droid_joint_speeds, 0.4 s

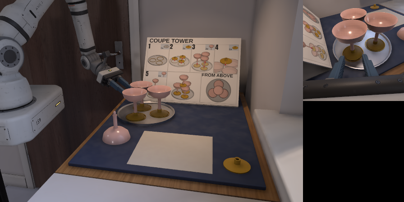R joints -64 44 126 -80 64 -11, 405 266 87, 76 -45 -46, -51 -86 0, 40. Torso joints 553. Camera 582 -761 422, -6 93 -35, 100 6 -2

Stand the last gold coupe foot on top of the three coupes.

[0.34, -0.67, 0.25, 0.09, -0.41, -0.61, 0.64, 0.000]
